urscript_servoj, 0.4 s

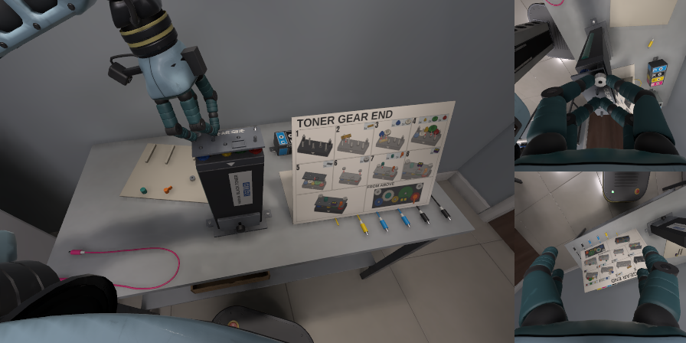R joints 158 49 -116 94 -45 115 135, 362 -249 496, 0 0 -100, 0 100 0, 112, tips 19 -66 131, 19 66 131, -19 66 131, -19 -66 131. L joints 111 63 -82 119 -62 95 68, 380 181 341, 3 -25 -97, 99 12 0, 12, tips 19 14 131, 19 -14 130, -19 -6 130, -19 6 130. Torso joints 622. Base. Camera 125 19 594, 59 15 -79, 25 -97 0
servoj([2.7555, 0.8505, -2.0203, 1.6387, -0.7875, 2.0039, 2.3593]) # right
rq_move(0) # right
set_thumb([0.019, -0.066, 0.131]) # right
set_index([0.019, 0.066, 0.131]) # right
set_middle([-0.019, 0.066, 0.131]) # right
set_ring([-0.019, -0.066, 0.131]) # right
servoj([1.9413, 1.1062, -1.4257, 2.0761, -1.0787, 1.6617, 1.1849]) # left
rq_move(227) # left
set_thumb([0.019, 0.014, 0.131]) # left
set_index([0.019, -0.014, 0.130]) # left
set_middle([-0.019, -0.006, 0.130]) # left
set_ring([-0.019, 0.006, 0.130]) # left
set_torso([0.622])
set_base([0.000, 0.000, 0.0000])

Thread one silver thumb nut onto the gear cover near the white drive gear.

servoj([2.7567, 0.8515, -2.0200, 1.6394, -0.7867, 2.0051, 2.3599]) # right
servoj([1.8430, 0.9736, -1.3598, 1.9328, -0.9852, 1.8859, 0.1575]) # left
rq_move(255) # left
set_thumb([0.019, 0.005, 0.128]) # left
set_index([0.019, -0.003, 0.126]) # left
set_middle([-0.019, 0.005, 0.125]) # left
set_ring([-0.019, -0.004, 0.125]) # left
set_base([0.000, 0.000, 0.0001])
